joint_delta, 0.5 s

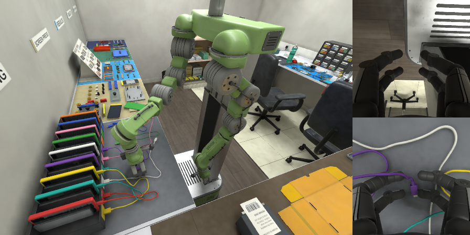R joints -47 35 33 31 52 -130 5, 442 217 830, -13 -1 -99, 1 100 -1, 20, tips 18 -18 131, 18 18 131, -18 18 131, -18 -18 131. L joints 0 -56 43 48 164 59 -106, 18 198 462, -27 0 -96, 0 -100 0, 30, tips 18 23 147, 18 -23 147, -18 -23 147, -18 23 147. Torso joints 656. Base. Camera 457 675 1495, -29 -72 -63, -94 35 4

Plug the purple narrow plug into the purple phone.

R466404589575446489568499t500500500i500500500m500500500r500500500 L500500500500500500500501t500500499i500500500m500500500r500500501 B500500500
